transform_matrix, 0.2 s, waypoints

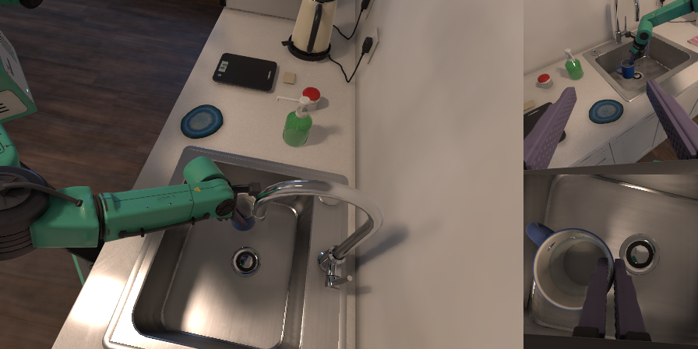R 412 -501 906, 28 -21 -94, -61 -79 0, 7. L 364 96 1321, 24 -89 -38, -97 -25 -2, 80. Camera 264 -718 1581, 34 39 -85, 82 -56 7
right matrix: 0.743 -0.610 0.276 0.412 -0.572 -0.792 -0.213 -0.501 0.349 0.000 -0.937 0.906; gripper: 0.007
left matrix: 0.077 -0.968 0.239 0.364 -0.372 -0.250 -0.894 0.096 0.925 -0.020 -0.379 1.321; gripper: 0.080

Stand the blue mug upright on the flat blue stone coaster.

right matrix: 0.772 -0.566 0.290 0.422 -0.534 -0.824 -0.188 -0.477 0.345 -0.009 -0.938 0.953; gripper: 0.000
left matrix: 0.077 -0.968 0.239 0.363 -0.372 -0.250 -0.894 0.096 0.925 -0.020 -0.380 1.321
